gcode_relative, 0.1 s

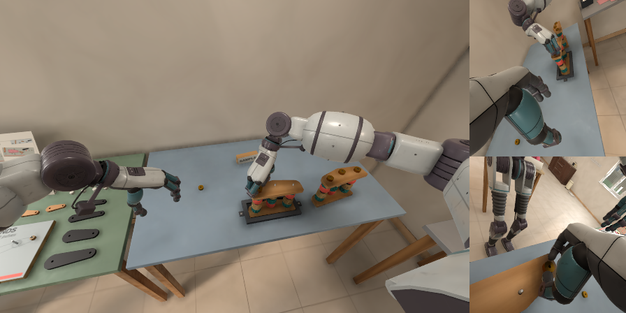R 516 -222 947, 1 1 -100, -55 84 0, 15, tips 24 33 133, 26 83 136, 9 54 92. L 499 118 1028, 0 0 -100, -34 94 0, 79, tips 22 -8 153, 34 -107 155, 9 -108 155. Camera 139 -23 1527, 69 -19 -70, -27 -96 0

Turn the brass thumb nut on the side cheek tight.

T1 G91 G1 X-0.8 Y0.1 Z-1.8 A-0.3 B0.1 C12.9 S10.7
T1 M100 (thumb) 0.0 3.0 0.0
T1 M100 (index) 0.8 -4.5 0.1
T2 G91 G1 X0.1 Y0.0 Z0.0
